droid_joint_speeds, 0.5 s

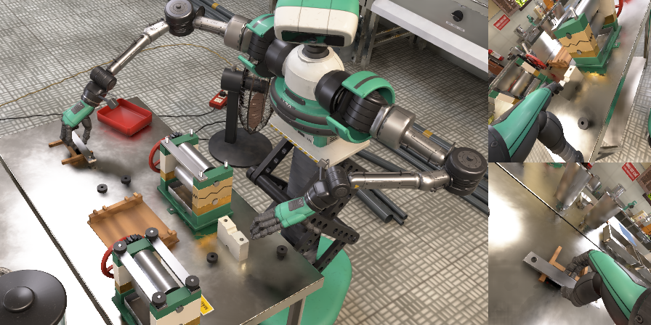R joints 110 63 -122 82 81 -36 29, 615 -403 22, 0 -1 -100, 100 -3 0, 18, tips 15 29 124, 24 63 125, 6 63 125, -10 42 56, -22 42 51. L joints 118 109 -116 138 84 -54 -5, 360 294 72, 0 0 -100, -82 57 0, 96, tips 15 36 106, 21 -130 107, 4 -130 108, -12 -131 105, -31 -125 83. Torso joints 240. Base. Camera 1174 1072 1183, -50 -60 -62, -80 60 7

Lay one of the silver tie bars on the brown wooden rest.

[-0.01, 0.00, 0.00, 0.00, 0.00, 0.01, 0.00, 0.72, -0.007, -0.065, 0.021, 0.004, 0.038, 0.010, 0.001, 0.033, 0.011, 0.000, 0.000, 0.000, 0.000, 0.000, 0.000, 0.00, 0.00, 0.00, 0.00, 0.00, 0.00, 0.00, 0.00, 0.000, 0.000, 0.000, 0.000, 0.000, 0.000, 0.000, 0.000, 0.000, 0.000, 0.000, 0.000, 0.000, 0.000, 0.000, 0.000, 0.000, 0.000, 0.000]
